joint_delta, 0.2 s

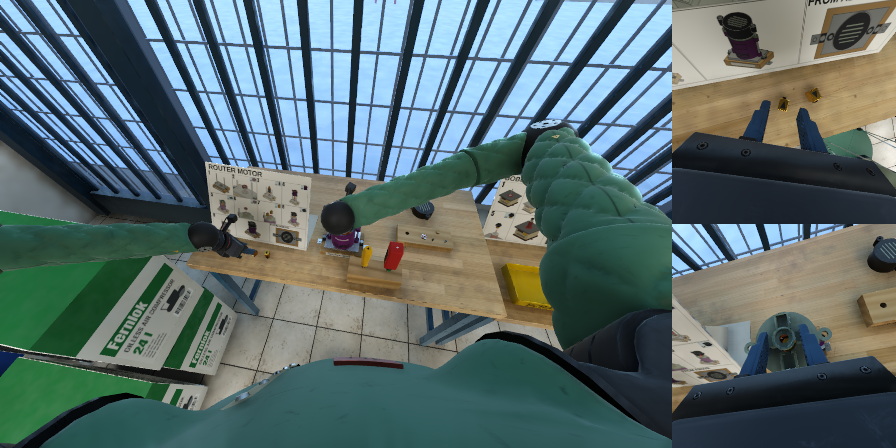R joints 79 38 -111 130 -155 96 118, 630 -107 207, 66 -21 -72, -30 -96 0, 41. L joints 81 60 -122 119 -134 35 35, 626 262 64, 31 -31 -90, -70 -72 1, 38. Torso joints 848. Base. Head -8 52. Camera 138 -8 799, 60 -9 -79, -14 -99 0

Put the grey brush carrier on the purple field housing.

R495499498497495498501460 B500500500
